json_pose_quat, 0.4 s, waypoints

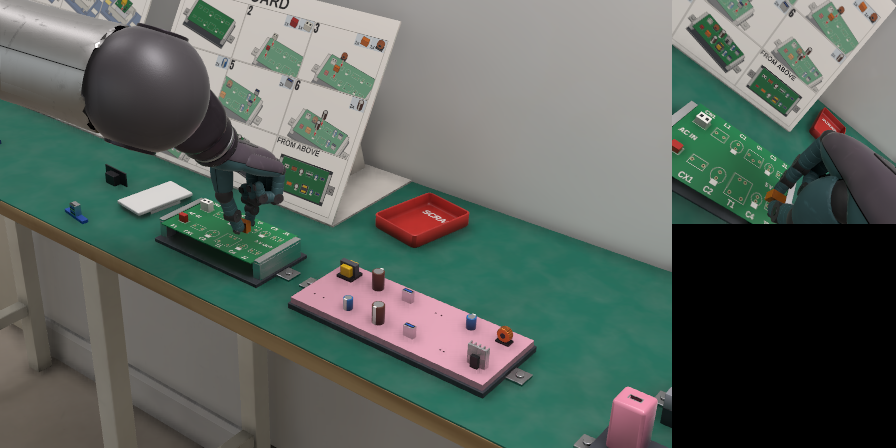R 411 272 76, 1 1 -100, 65 76 1, 0, tips 15 36 125, 16 57 126, 7 44 70, -10 40 63, -21 40 57. Camera 523 -934 726, 0 88 -48, 100 0 0
{"arm": {"position": [0.411, 0.272, 0.076], "rotation": [0.003, 0.347, 0.938, 0.005], "gripper": 0.000, "thumb": [0.015, 0.036, 0.125], "index": [0.016, 0.057, 0.126], "middle": [0.007, 0.044, 0.070], "ring": [-0.010, 0.040, 0.063], "little": [-0.021, 0.040, 0.057]}}

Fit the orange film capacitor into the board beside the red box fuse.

{"arm": {"position": [0.347, 0.329, 0.063], "rotation": [0.003, 0.352, 0.936, 0.010], "thumb": [0.015, 0.039, 0.125], "index": [0.016, 0.054, 0.126], "middle": [0.007, 0.043, 0.070], "ring": [-0.010, 0.041, 0.063]}}
